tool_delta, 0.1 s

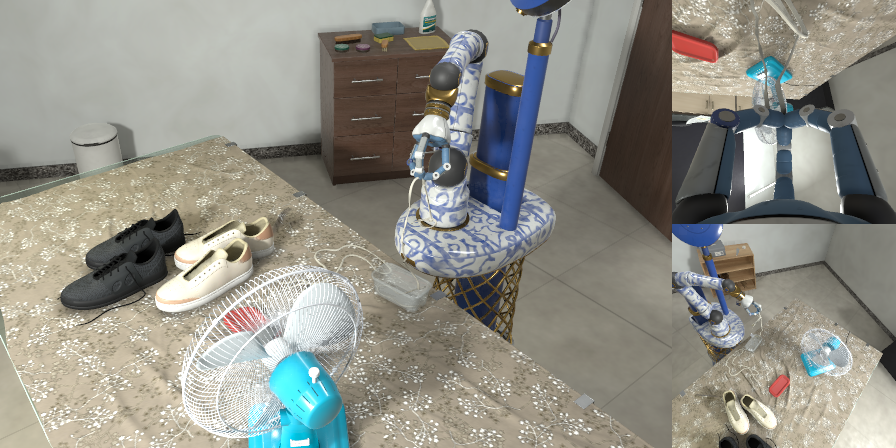R 203 745 1323, -24 73 -64, 56 -44 -71, 0, tips 0 -8 134, 6 5 134, -7 5 134. Camera 1154, 0 55 83, 100 0 0

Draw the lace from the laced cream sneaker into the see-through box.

R505477505507502524499t500508494i490493491m510494492
